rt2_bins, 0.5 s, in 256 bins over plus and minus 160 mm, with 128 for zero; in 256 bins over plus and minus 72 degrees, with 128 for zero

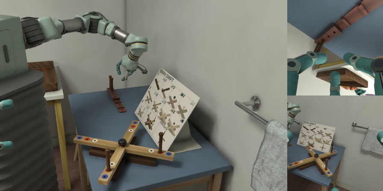R 390 -198 1169, 43 90 -7, 82 -42 -39, 142, tips 0 -82 147, 71 41 147, -71 41 147. L 228 634 966, -51 23 -83, 39 -79 -47, 32, tips 0 24 146, 21 -12 146, -21 -12 146. Base. Camera 929 -554 1477, -40 82 -42, 89 45 2

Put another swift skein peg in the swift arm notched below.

0 128 128 128 128 128 128 0 128 128 128 128 128 128 128 128 128 67 173 119 112 102 132 196 128 128 128 128 128 128 128 128 128 128 128 128
